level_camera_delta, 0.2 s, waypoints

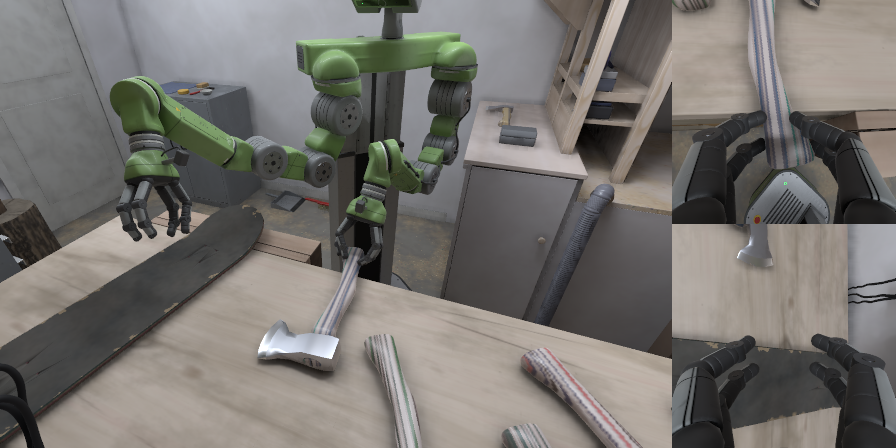R -340 363 546, 15 83 -53, -33 -47 -82, 62, tips 18 -39 147, 18 39 147, -18 39 147, -18 -39 147. L 32 531 668, -31 83 -46, -89 -9 45, 24, tips 19 13 145, 18 -27 146, -18 -28 147, -18 40 147. Camera 562, -1 55 84, 100 2 0

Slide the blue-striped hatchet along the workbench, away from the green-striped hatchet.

R499500500500500500501t500499500i500500500m500500500r500500500 L531500526501502499485t499492497i500514496m500520494r500481496
